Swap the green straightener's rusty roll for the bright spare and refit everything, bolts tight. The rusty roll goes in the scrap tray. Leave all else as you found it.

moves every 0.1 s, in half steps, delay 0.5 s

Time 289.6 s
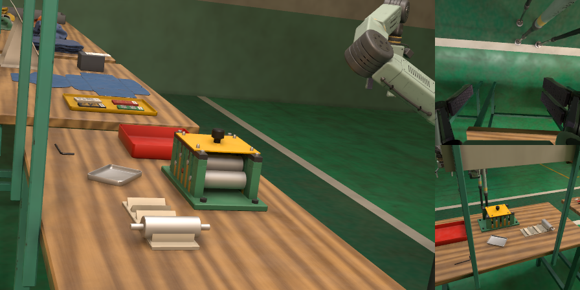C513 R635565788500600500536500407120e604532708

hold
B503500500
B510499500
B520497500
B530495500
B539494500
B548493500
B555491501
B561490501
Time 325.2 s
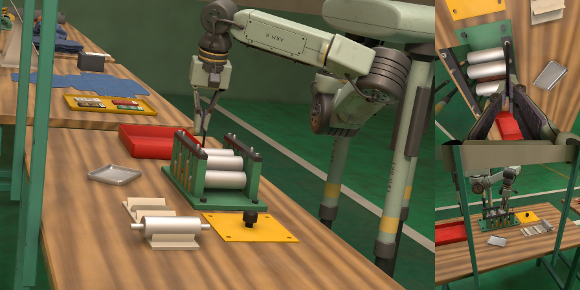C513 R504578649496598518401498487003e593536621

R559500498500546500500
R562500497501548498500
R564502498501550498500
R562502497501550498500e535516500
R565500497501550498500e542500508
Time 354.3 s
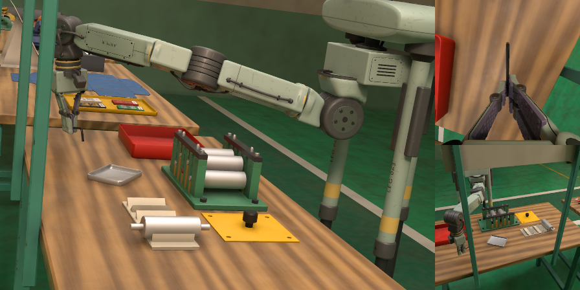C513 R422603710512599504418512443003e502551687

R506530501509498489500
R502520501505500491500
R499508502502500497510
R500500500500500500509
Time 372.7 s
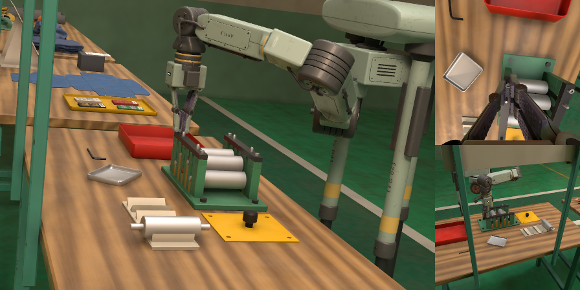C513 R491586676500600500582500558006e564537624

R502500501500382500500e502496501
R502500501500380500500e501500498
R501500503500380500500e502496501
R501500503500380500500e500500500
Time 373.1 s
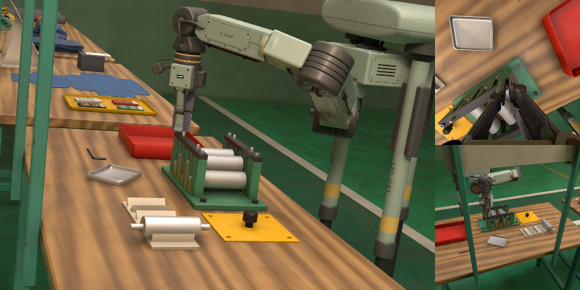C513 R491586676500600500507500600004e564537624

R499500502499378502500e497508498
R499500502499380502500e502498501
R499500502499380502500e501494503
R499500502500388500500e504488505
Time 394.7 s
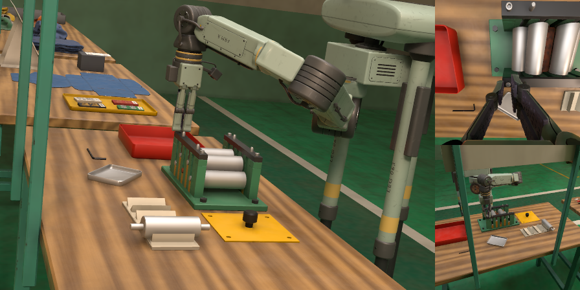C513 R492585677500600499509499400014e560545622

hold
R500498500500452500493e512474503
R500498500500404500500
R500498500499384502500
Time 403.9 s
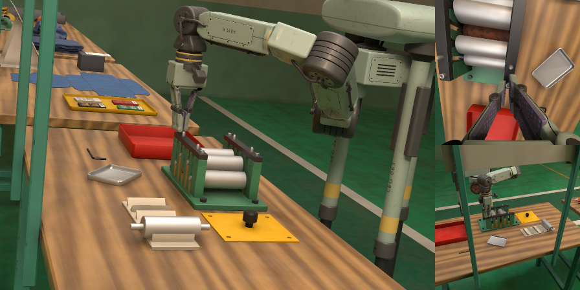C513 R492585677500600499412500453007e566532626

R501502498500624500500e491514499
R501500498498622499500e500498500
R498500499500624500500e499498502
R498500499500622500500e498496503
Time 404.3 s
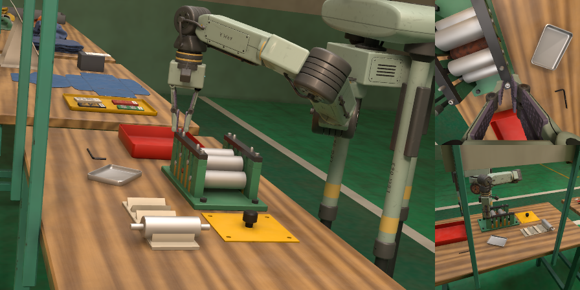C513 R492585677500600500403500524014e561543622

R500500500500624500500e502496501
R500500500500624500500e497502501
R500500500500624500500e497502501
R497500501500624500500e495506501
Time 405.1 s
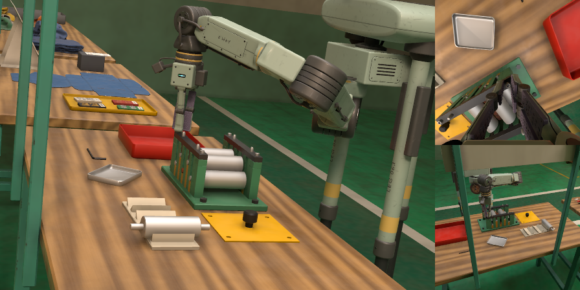C513 R492585676500600500546500589014e561545622

hold
R500500500500450500493
R501500498500402500500
R503498499500380500500
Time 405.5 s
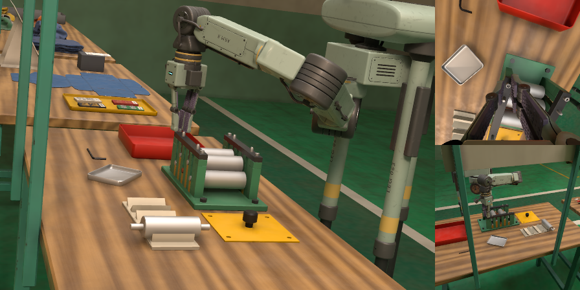C513 R491585676500600500586500552014e561543622

R502498501500380500500e512476507
R500500500500380500500e499506497
R500502500502380501500e501504498
R500500500499380502497e501502498
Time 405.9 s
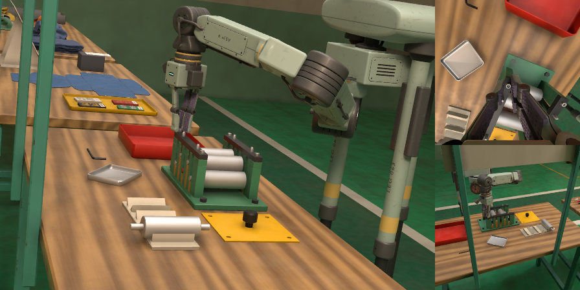C513 R491585676500600499564500577009e563539623

R500500500499380502500e502498501
R500500500500382500500e500498500
R500500500500378500500e500500500
R500500500500378500500e500500500
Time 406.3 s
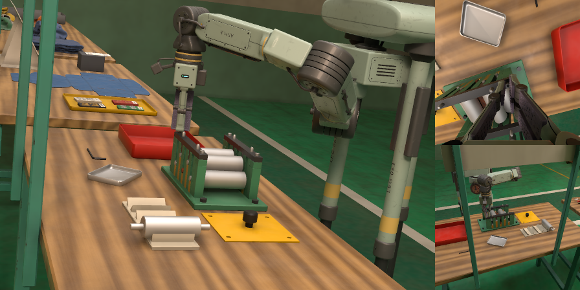C513 R492585676500600500482500598007e564536624

R500500500499380502500e498504499
R500500500499380502500
R499500502500384500500e506482506
R500500500500416500500e500500500
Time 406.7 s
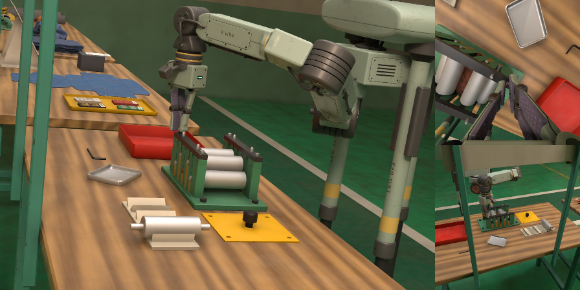C513 R492585676500600500413500549007e564536624

R498500499500450500508
R498500499500480500500
R498500499499494502500
R498500499
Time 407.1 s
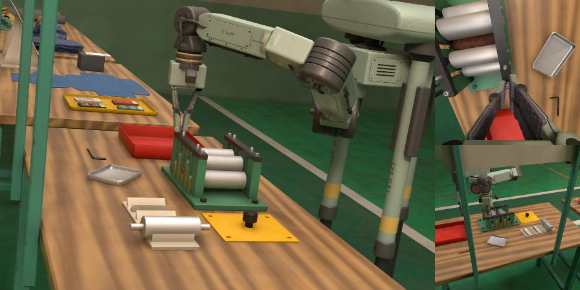C513 R492585677500600499406500466006e565534625

hold
hold
R502494501500548500500e489526491
R500490500501594498500
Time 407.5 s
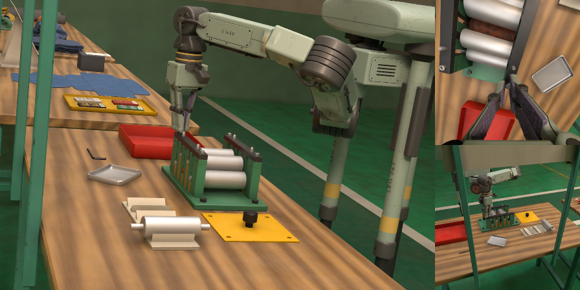C513 R492585677500600499416500445014e565534625

R501490498501614498500
R503488499500616500500
R504488500500614500500e489516498
R506490501498614499500e497502501
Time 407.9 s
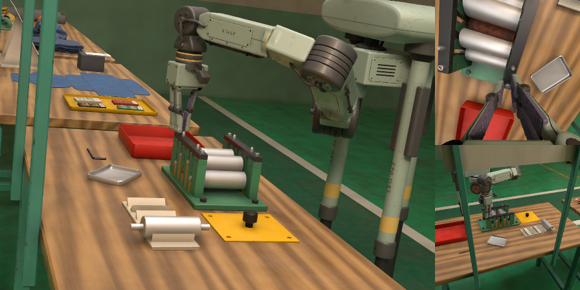C513 R492585677500600499410499455014e564536624

R514490504498614499500e507494500
R522492506500616500500e509502496
R526492506500616500500e515500495
R525494508500614500500e515496498
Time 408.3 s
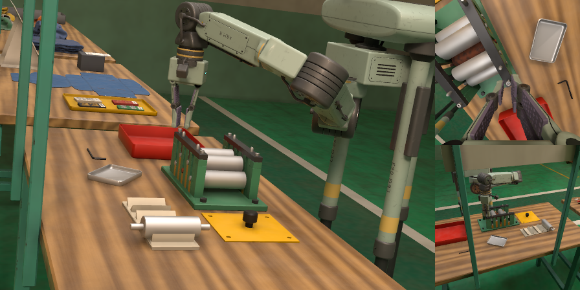C513 R492582677500600500407500536014e561543622

R527496509501612498500e515494498
R531496511501616498500e518494497
R535496512500616500500e521496496
R538500514500616500500e521500496
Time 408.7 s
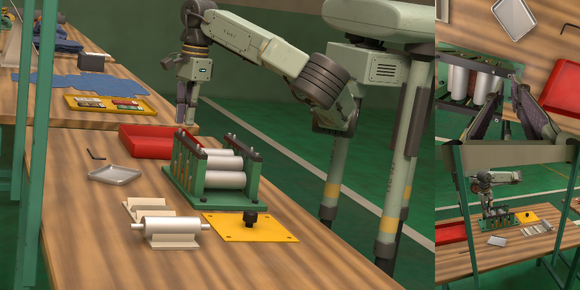C513 R496580678500600499465500594014e563543622

R541500513498616499500e519500495
R541500513499616497500e517502494
R538502514501614498500e515506495
R535504512501614498500e515508495
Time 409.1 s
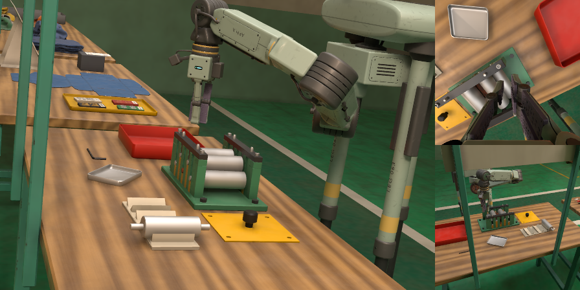C513 R503580680499600500545500589014e567542621

R533504511501614498500e518500497
R531504511500614500500e517498499
R531504511500614500500e519494500
R531506511499614497500e514502497
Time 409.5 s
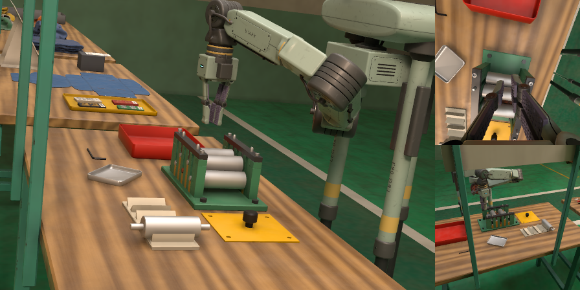C513 R511580683500600500597501526014e571543620

R524510507499614497500e505510496
R514514504501616498500e504510498
R506514501500614500500e508502498
R504516500500616500500e505504499
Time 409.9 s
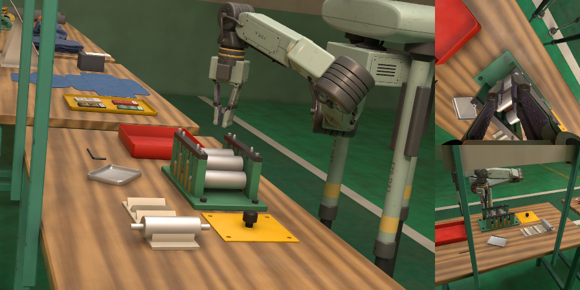C513 R518581685499600500584500445014e575543619

R502518501500614500500e493520496
R503518499500606500500e477546491
R502510501500568500500e476540493
hold
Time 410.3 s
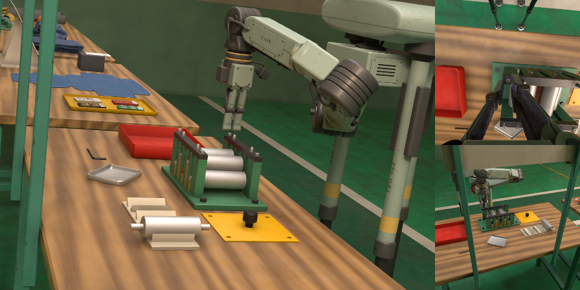C513 R522583686500600500515500401014e577544618

R500500500498504499500
hold
R500500500500492500493
R500500500500452500500
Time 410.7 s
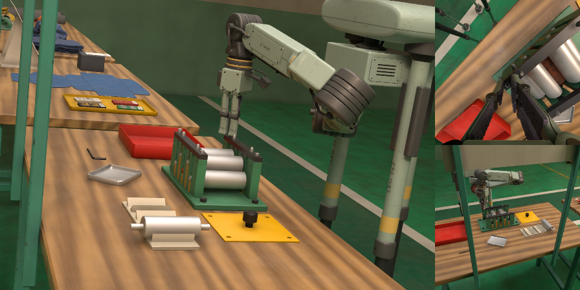C513 R522586686500600500448500414014e574551617

R500500500500410500500e538442511
R498500499500388500500
R498500499500386500500
R498500499499384502500e530456516
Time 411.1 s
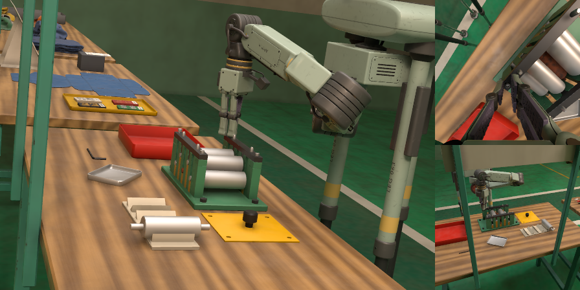C513 R522586686500600500448500415013e574551617

R499500497499384502500e513486505
R499500497500384500500e501504498
R499500497500384500500e503494502
R499500497499386502500e505492503
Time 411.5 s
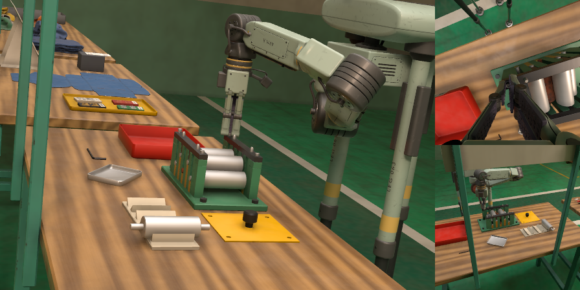C513 R522586687500600500518500402006e581538620

R499500497499382502500e503498499
R499500497500384500500e499506497
R501500498500386500500e497508498
R501500498500384500500e502500501
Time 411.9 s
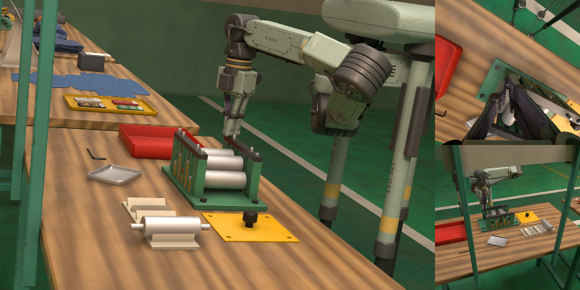C513 R522586686500600500585500447006e583536621

R501500498500384500500e504496500
R501500498500382500500e503498499
R501500498500386500500e501502498
R501500498500384500500e498504499
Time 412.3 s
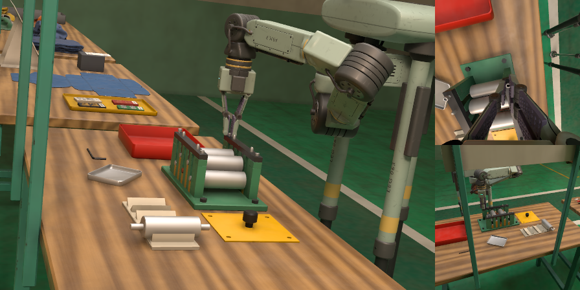C513 R522586686500600500596500528006e583536621

R500500500499384502500e500500500
R500500500499386502500e502498501
R500500500500384500500e502498501
R500500500500382500500e500500500
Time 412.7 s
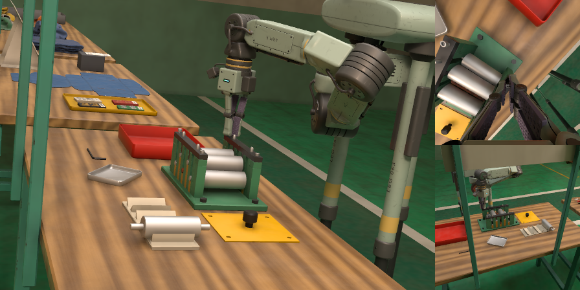C513 R522586686500600500543500590005e584536621

R500500500500382500500e500500500
R500500500499384502500e500500500
R500500500499386502500e500500500
R499500502500384500500e508484507
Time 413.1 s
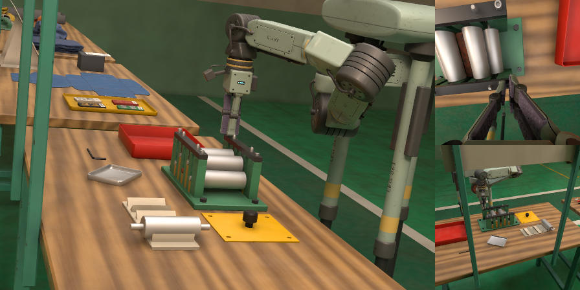C513 R522586686500600500461500592005e584536621

R497500501500390500500e504488505
R498500499500418500500e505492503
R498500499500460500508
R498500499500528500500
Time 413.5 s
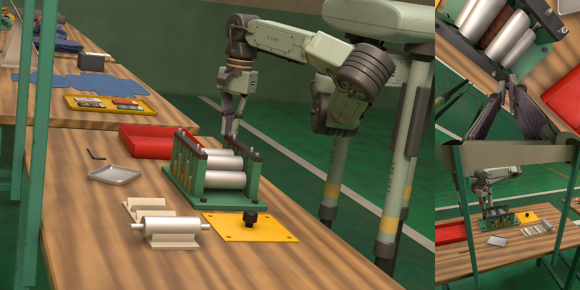C513 R522586686500600500405500532005e584536621

R498500499500588500500e465558477
R498502499500616500500
R498502499500622500500e467552485
R500500500500624500500e489518496
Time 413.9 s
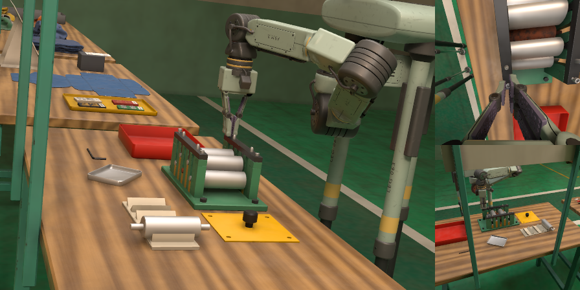C513 R522586686500600500403500475006e585533622

R501500498500624500500e500500500
R501500498500624500500e502496501
R500500500500622500500e499498502
R500500500500624500500e499500502
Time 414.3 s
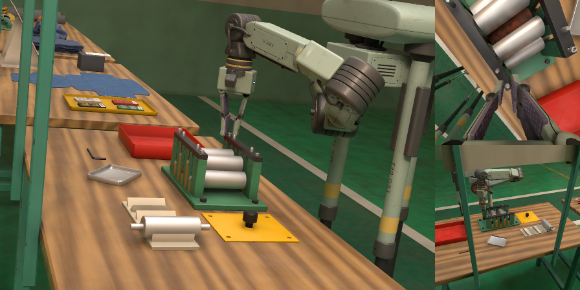C513 R522586686500600500411500546014e578545618

R498500499500622500500e500500500
R498500499500622500500e499498502
R499500502500622500500e498502499
R499500502500624500500e496504500
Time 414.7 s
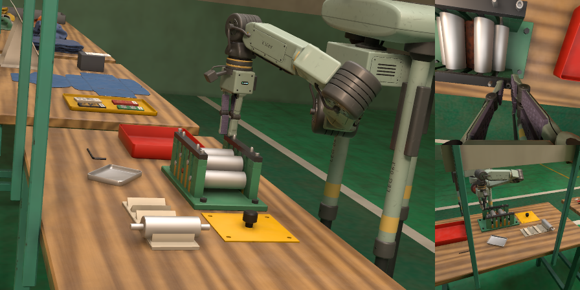C513 R522586686500600500481500598014e578545618

R499500502500622500500e498502499
R500500500500624500500e499498502
R502500501500620500500e498498503
R500500500500622500500e498498503
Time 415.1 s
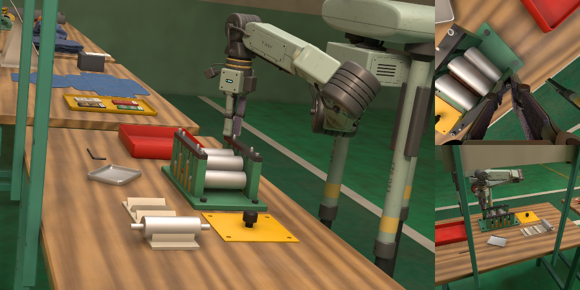C513 R522586686500600500565500576014e577545618

R499500502500622500500e501494503
R500500500498624499500e497500501
R502500501498622499500e496504500
R502500501501624498500e498504499
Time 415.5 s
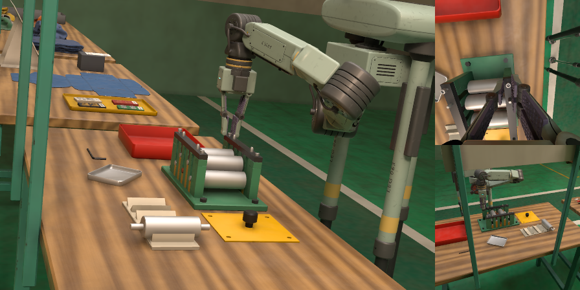C513 R522586686500600500600500497014e577545618

R502500501501624498500e500500500
R500500500500622500500e503498499
R500500500500622500500e483522497
R500500500500622500500
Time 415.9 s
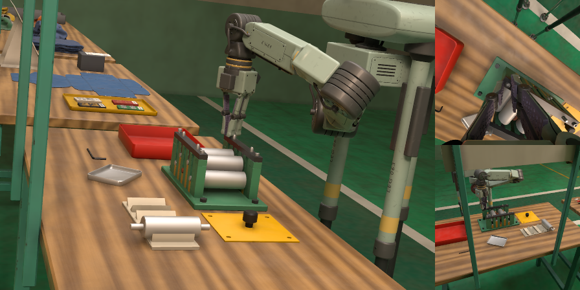C513 R522586686500600499562500421014e577546618

R500502500500616500500e453568493
R500502500500574500500
R502500501498526499500
hold
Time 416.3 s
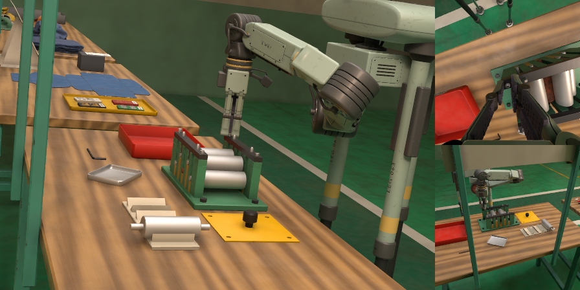C513 R522586686500600500478500403014e576547617

hold
R500500500500452500493
R500498500500404500500e542442504
R500498500499382502500
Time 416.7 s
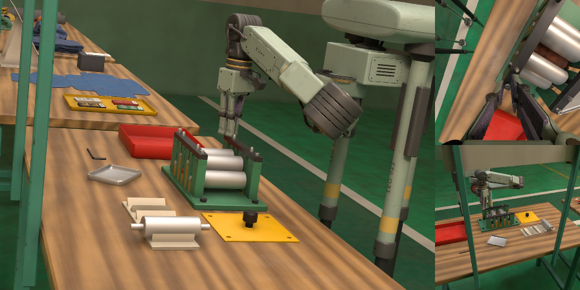C513 R522586686500600500429500429014e569557616

R498500499501382503500e554426516
R498500499502380501500
R498500499500382500500e536444517
R498500499500382500500e515474509
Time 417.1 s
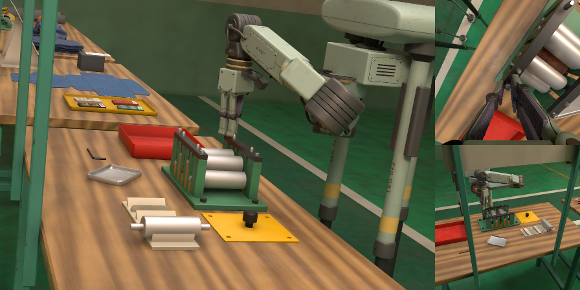C513 R522586686500600499457500410008e573551617

R499500497500382500500e505494503
R499500497500380500500e502500501
R499500497500382500500e500500500
R499502497499382502500e501502498
